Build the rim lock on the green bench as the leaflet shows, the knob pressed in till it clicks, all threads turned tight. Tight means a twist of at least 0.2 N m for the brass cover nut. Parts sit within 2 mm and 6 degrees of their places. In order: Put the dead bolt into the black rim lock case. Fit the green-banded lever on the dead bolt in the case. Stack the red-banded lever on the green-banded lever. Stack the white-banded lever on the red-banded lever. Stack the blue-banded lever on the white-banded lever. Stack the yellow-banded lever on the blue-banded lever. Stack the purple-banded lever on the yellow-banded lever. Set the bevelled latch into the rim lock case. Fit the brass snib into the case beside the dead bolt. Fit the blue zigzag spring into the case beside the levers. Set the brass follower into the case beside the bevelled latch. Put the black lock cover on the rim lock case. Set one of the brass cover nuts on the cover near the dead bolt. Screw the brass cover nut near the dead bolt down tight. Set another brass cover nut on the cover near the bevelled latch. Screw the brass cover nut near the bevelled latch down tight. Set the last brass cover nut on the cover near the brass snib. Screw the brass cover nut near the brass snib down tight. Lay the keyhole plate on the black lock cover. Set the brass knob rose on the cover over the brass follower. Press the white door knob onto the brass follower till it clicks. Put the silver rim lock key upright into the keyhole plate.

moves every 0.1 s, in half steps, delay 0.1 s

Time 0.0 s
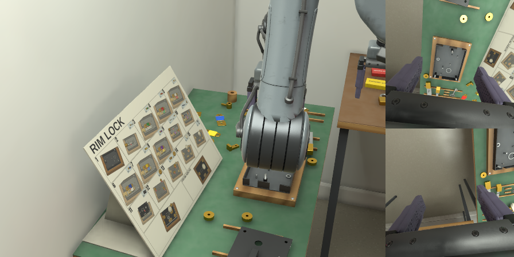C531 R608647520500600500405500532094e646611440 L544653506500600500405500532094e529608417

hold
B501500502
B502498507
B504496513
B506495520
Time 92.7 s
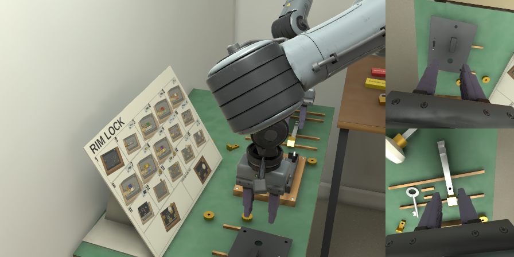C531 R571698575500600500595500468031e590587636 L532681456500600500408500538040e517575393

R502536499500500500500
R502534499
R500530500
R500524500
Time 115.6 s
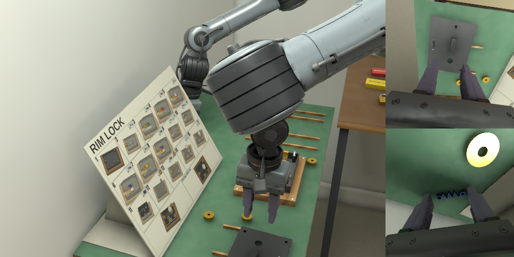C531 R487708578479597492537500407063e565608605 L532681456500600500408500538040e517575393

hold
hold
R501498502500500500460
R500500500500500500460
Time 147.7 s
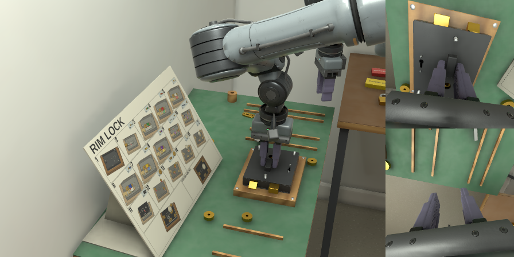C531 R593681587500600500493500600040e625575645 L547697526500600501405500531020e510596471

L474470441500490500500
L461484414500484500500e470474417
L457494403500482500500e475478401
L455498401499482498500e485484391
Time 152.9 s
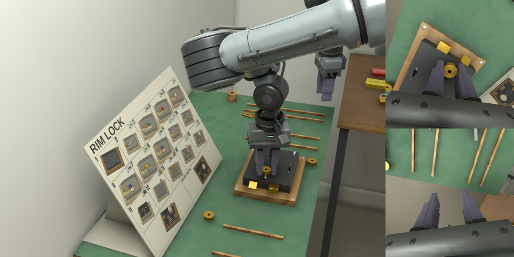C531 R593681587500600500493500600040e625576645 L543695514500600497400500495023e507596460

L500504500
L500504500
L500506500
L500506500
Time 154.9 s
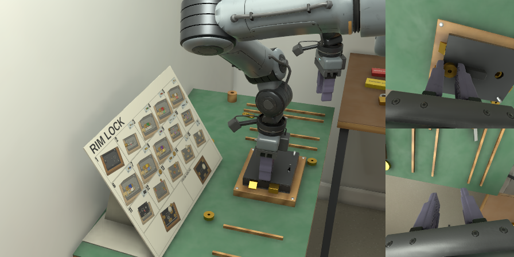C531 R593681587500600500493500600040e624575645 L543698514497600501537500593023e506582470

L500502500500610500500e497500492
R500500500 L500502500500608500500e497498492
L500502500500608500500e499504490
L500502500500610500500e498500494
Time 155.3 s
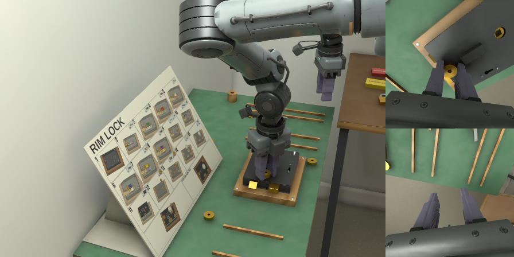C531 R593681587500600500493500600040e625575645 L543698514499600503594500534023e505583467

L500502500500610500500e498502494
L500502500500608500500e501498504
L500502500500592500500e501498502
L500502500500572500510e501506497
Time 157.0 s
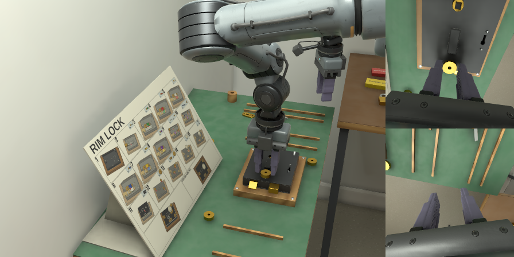C531 R593681587500600500493500600040e624575645 L543694514500600500597500476028e505585465

L500500500500384500500
L500500500500384500500e506528481
L500500500500384500500
L500500500500384500500
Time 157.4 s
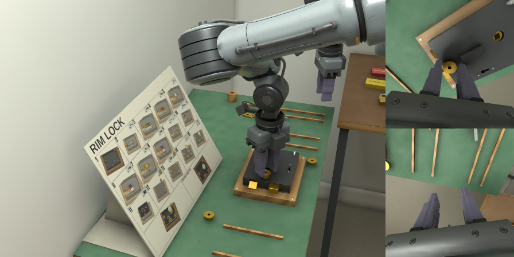C531 R593681587500600500493500600040e624575645 L543695514500600500579500561028e506593459

L500500500500386500500
L500500500500386500500e503510497
L500500500500384500500e501502502
L500500500500384500500e501500504
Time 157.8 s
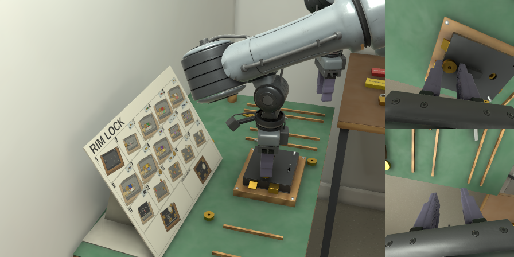C531 R593681587500600500493500600040e624575645 L543695514500600500503500600028e507598456

L502500499500384500500e502504499
L500500500500384500500e499498503
L500500500500386500500e500500500
L498500501500394500500e499494504
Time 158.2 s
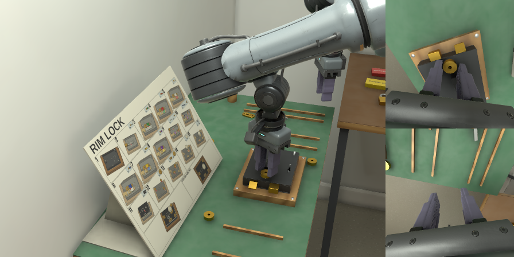C531 R593681587500600500493500600040e625576645 L543695514500600500424500565028e507598456

L500500500499408498500e499496503
L500500500500436500500
L500504500500464500500
L500512500500484500500
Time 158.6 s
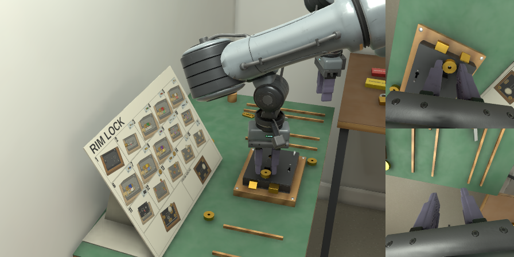C531 R593681587500600500493500600040e624576645 L543695514500600500400500503028e507598456

L500520500500494500472
hold
L500504500
hold
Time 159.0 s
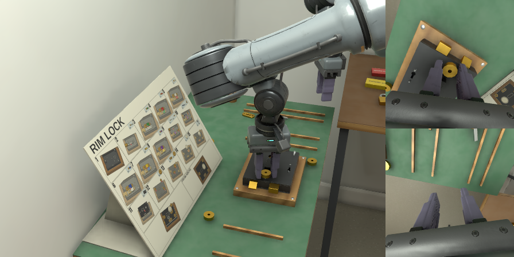C531 R593681587500600500493500600040e624576645 L543698514500600500400500495028e508601455

hold
hold
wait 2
L500500500500532500500
L500500500500564500500
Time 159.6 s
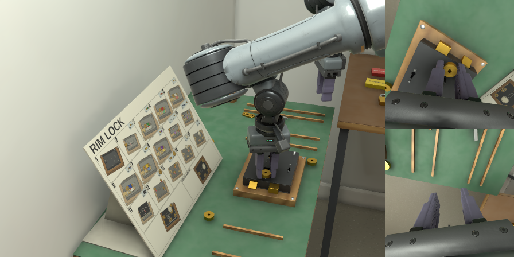C531 R593681587500600500493500600040e625576645 L543698514500600500400500495023e508601455

L500500500500586500500e491472518
L500500500500602500500
L500500500500608500500
L500500500500610500500e494468525
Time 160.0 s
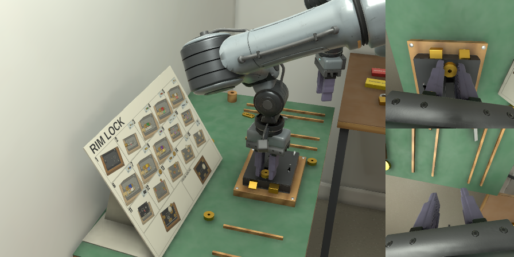C531 R593681587500600500493500600040e624575645 L543698514500600500416500555023e507595459

L500500500500610500500
L500500500500610500500e494462527
L500500500500610500500
L500500500500608500500
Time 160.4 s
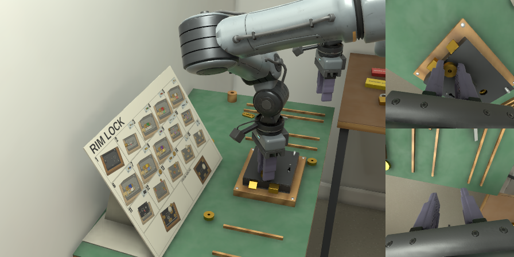C531 R593681587500600500493500600040e624575645 L543698514500600500486500599023e505588464

L500500500500608500500
L500500500500610500500e501484515
L500500500501610502500e500500500
L500500500500610500500e501500502
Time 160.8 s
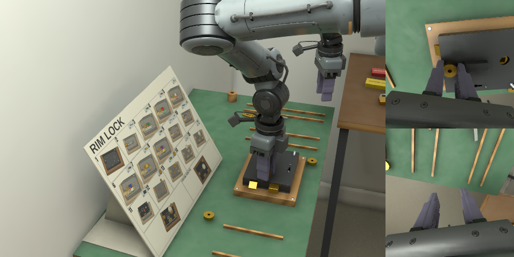C531 R593681587500600500493500600040e624576645 L543698514500600500564500577023e505582469

L501500502500610500500e501500502
L501500502500610500500e499502498
L501500502500610500500e501500502
L501500502500606500500e499502498
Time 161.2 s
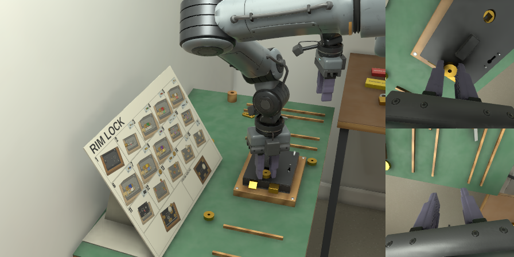C531 R593681587500600500493500600040e624575645 L543698514500600500600500503023e505582469

L501500502500594500500
L501500502500574500510e501498504
L501500502500542500505
hold
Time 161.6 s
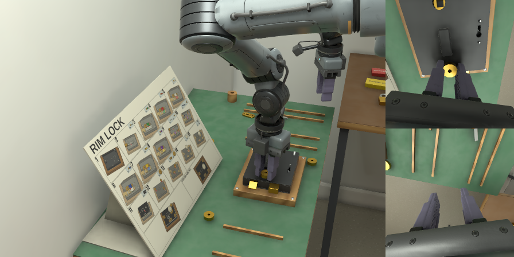C531 R593681587500600500493500600040e624575645 L542698514500600500578500437023e505582469

hold
hold
L499500498500500500500
L499498498
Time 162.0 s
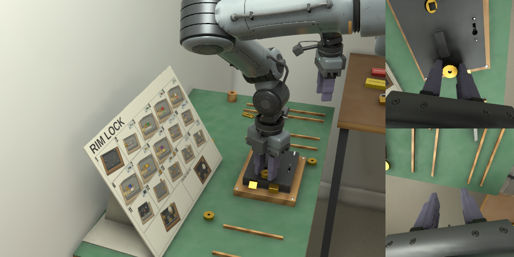C531 R593681587500600500493500600040e624575645 L543698514500600500574500433028e505582470

L500488500
L500480500500494500500
L500486500500462500500
L499494498500426500500
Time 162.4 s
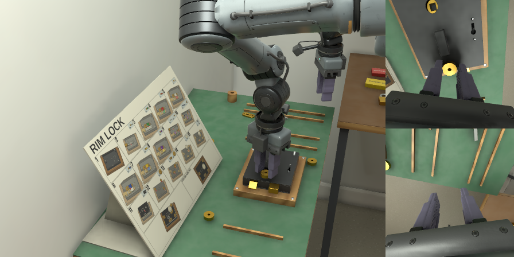C531 R593681587500600500493500600040e624575645 L543695514500600500575500434028e505580469

L500500500500402500500
L500502500500388500500
L500500500500384500500
L500500500500384500500
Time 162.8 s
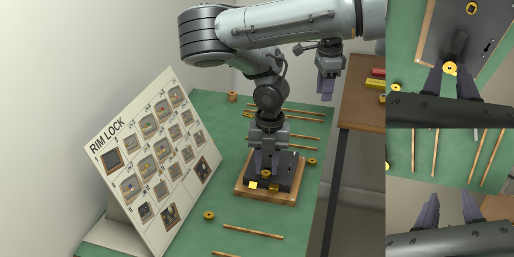C531 R593681587500600500493500600040e624575645 L543695514500600500600500498028e505587463

L500500500500384500500
L500500500500384500500e507528483
L500500500500384500500
L500500500500384500500
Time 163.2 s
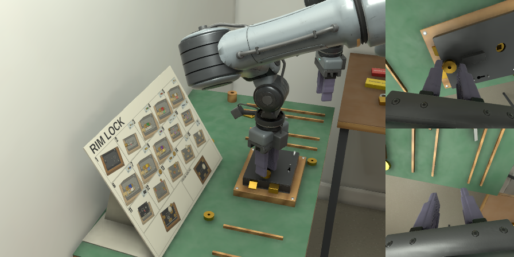C531 R593681587500600500493500600040e624575645 L543695514500600500564500577028e506594458

L500502500500384500500e506518492
L500502500500384500500e502504499
L500500500500386500500e499494504
L500500500500384500500e501500502
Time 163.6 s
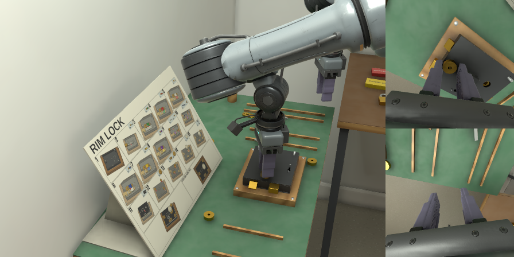C531 R593681587500600500493500600040e625576645 L543695514500600500480500598028e507598456

L500498500500384500500e499498503
L500500500500386500500e500502500
L501500502500396500500e502504499
L500500500499410498500e501498502
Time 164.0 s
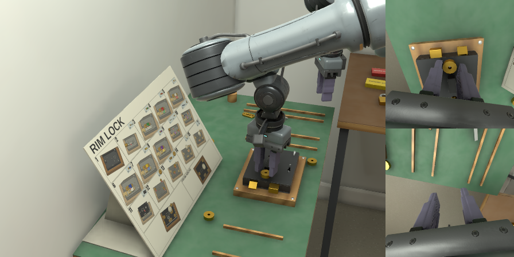C531 R593681587500600500493500600040e625576645 L542695514500600500412500547028e507598456

L500500500500436500500
L500504500500462500500
L502512499500482500500
L499518498500496500472
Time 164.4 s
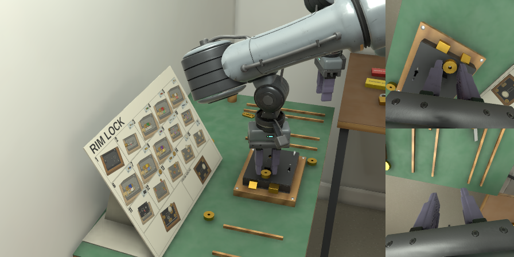C531 R593681587500600500493500600040e624575645 L543695514500600500400500498028e508599455

L500514500
L500506500500500500500
hold
hold
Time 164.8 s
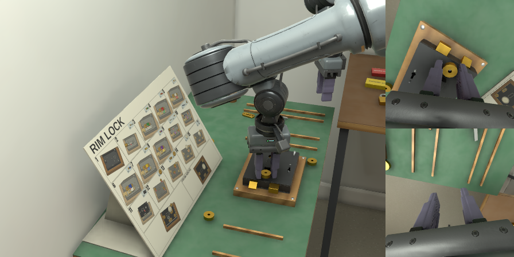C531 R593681587500600500493500600040e624575645 L543698514500600500400500495028e509601455

hold
hold
hold
L500500500500530500500e494486508
L500500500500564500500
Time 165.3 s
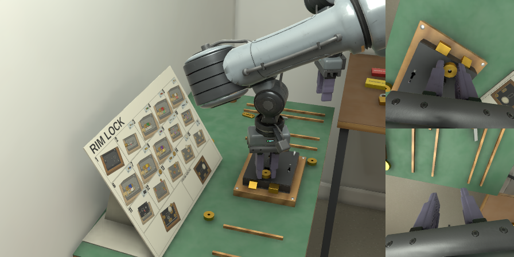C531 R593681587500600500493500600040e624575645 L543698514500600500400500499023e509601455

L500500500500588500500
L500500500500602500500e492470521
L500500500500608500500
L500500500500608500500
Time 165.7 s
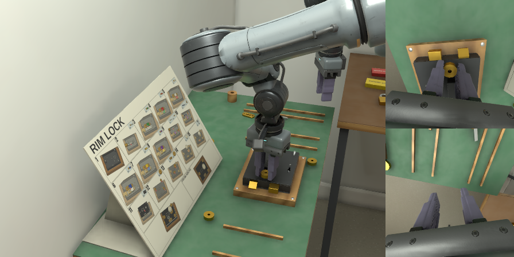C531 R593681587500600500493500600040e624575645 L543698514500600500423500564023e507595459

L500500500500610500500e494464527
L500500500500610500500
L500500500500610500500
L500500500500608500500e500466532
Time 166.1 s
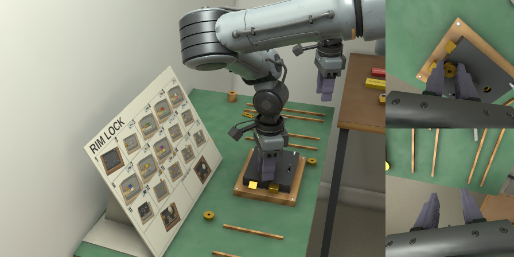C531 R593681587500600500493500600040e624575645 L543698514500600500496500600023e505588465

L500500500500608500500e500472525
L500500500500610500500e499486509
L500500500500610500500e499502498
L500500500500610500500e500500500
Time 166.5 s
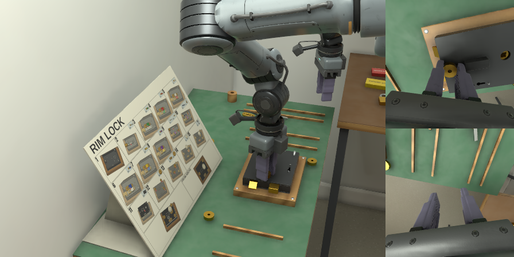C531 R593681587500600500493500600040e624576645 L543698514500600500572500569023e505582469

L500500500500610500500e501498502
L500500500500608500500e500500500
L500500500500608500500e500500500
L500500500500608500500e499502496
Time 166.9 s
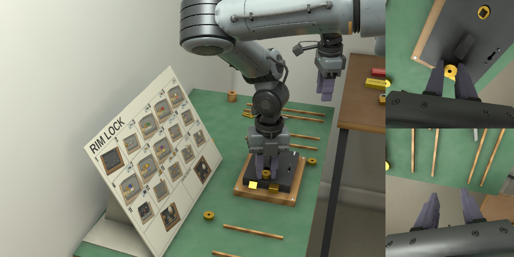C531 R593681587500600500493500600040e624576645 L543698514500600500600500493023e505582469

L500500500500594500500
L500500500500574500510e499494504
L500500500500542500505
hold
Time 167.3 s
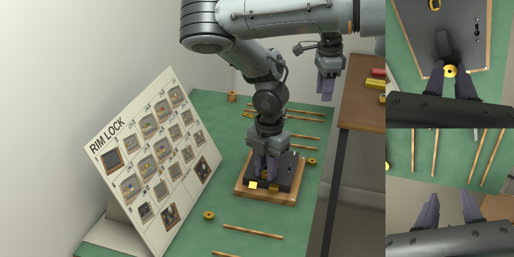C531 R593681587500600500493500600040e625576645 L543698514500600500575500434023e505582470

hold
L500498500500500500500
L500488500
L500478500500494500500
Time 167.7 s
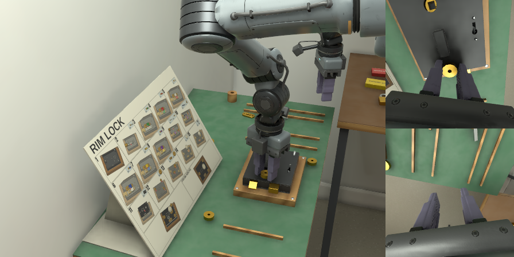C531 R593681587500600500493500600040e625576645 L543697514500600500574500432028e505581470

L500484500500460500500
L500494500500424500500
L500500500500402500500
L500502500500390500500
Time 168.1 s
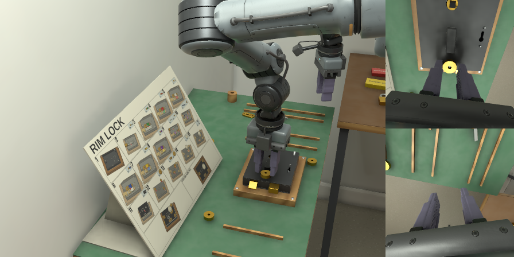C531 R593681587500600500493500600040e625576645 L543694514500600500594500466028e505582467

L500502500500386500500
L500500500500386500500
L500500500500384500500
L500500500500384500500
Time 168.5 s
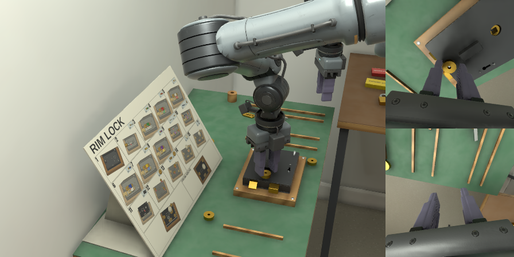C531 R593681587500600500493500600040e625576645 L543695514500600500586500551028e505590461

L500500500500384500500e507526483
L500500500500384500500
L500500500500384500500e508518491
L500502500498384501500e502506499
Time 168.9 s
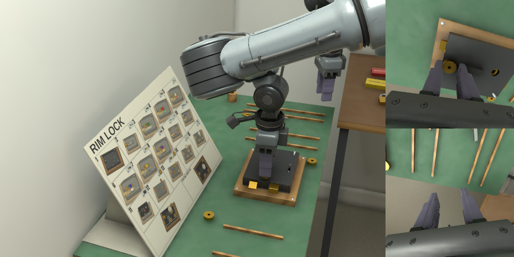C531 R593681587500600500493500600040e625576645 L543695514500600500514499599028e507597456

L500500500500384500500e501502502
L500500500500384500500e500500500
L500500500500384500500e500500500
L500500500500386500500e501500502
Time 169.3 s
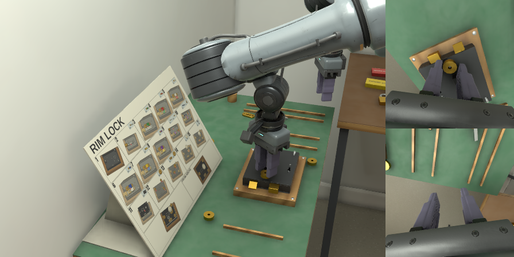C531 R593681587500600500493500600040e625575645 L543695514500600500431500573028e507598456

L500500500500396500500
L500500500500410500500e499496503
L500502500500436500500
L498502501500464500500
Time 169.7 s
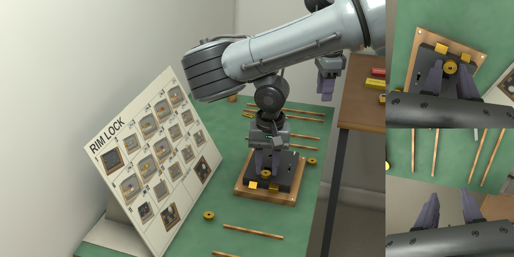C531 R593681587500600500493500600040e624575645 L543695514500600500400500507028e508598456

L500512500499482498500
L500518500500494500472
L500514500
hold
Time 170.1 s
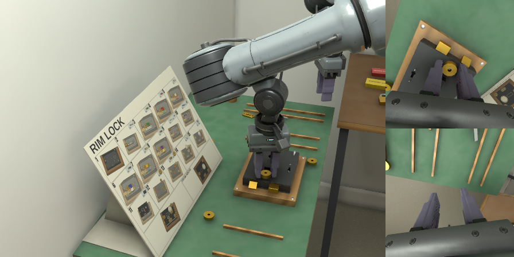C531 R593681587500600500493500600040e624575645 L543697514500600500400500495028e508600456

hold
hold
hold
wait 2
L500500500500532500500e494484508
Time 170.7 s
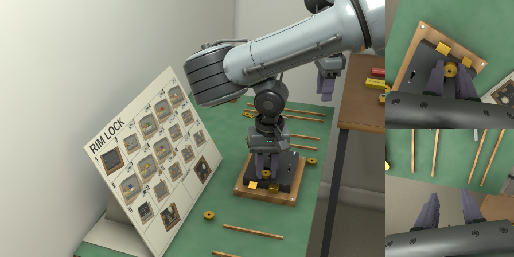C531 R593681587500600500493500600040e624575645 L543698514500600500400500495023e508601455

L500500500500564500500
L500500500500586500500
L500500500500602500500
L500500500500608500500e492466526
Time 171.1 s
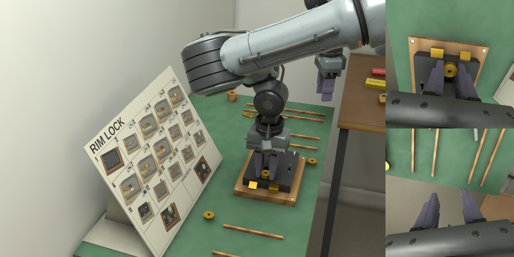C531 R593681587500600500493500600040e624575645 L543698514500600500411500546023e507597458

L500500500500610500500
L500500500500610500500
L500500500500608500500e497464528
L500500500500610500500
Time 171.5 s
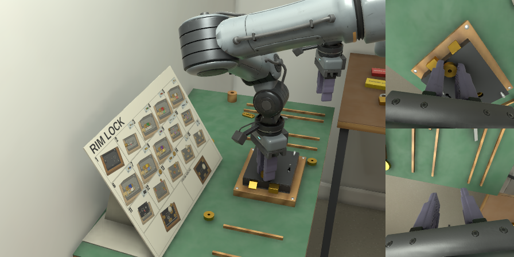C531 R593681587500600500493500600040e624576645 L543698514500600500475500597023e506590463

L500500500500610500500
L500500500500610500500e499480517
L500500500501610502500e500486513
L500500500501610502500e501498504
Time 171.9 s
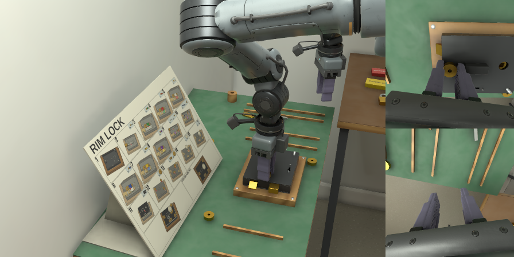C531 R593681587500600500493500600040e624575645 L543698514500600500556500583023e505583468

L500500500500608500500e501506496
L501500502500610500500e501500502
L501500502500610500500e501500502
L501500502500610500500e501500504
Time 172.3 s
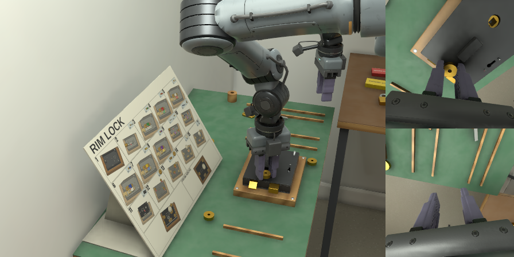C531 R593681587500600500493500600040e624575645 L543698514500600500599500513023e505582469

L501500502500606500500e501500502
L501500502500592500500e502498506
L501500502500574500510e502506499
L501500502500542500505
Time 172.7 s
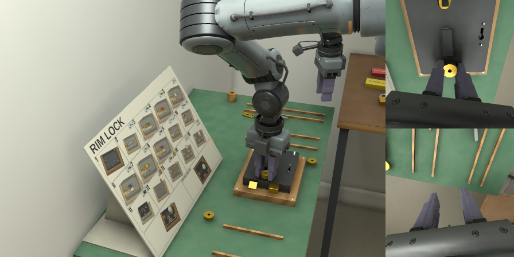C531 R593681587500600500493500600040e624575645 L543698514500600500581500442023e505582469

L501500502500514500500
hold
hold
L499500498
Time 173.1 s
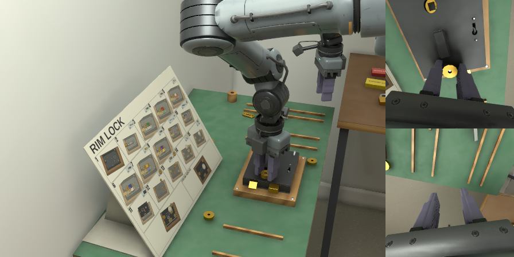C531 R593681587500600500493500600040e624575645 L543698514500600500574500432028e505582469

L499498498
L500488500
L500478500500494500500
L499484498500462500500
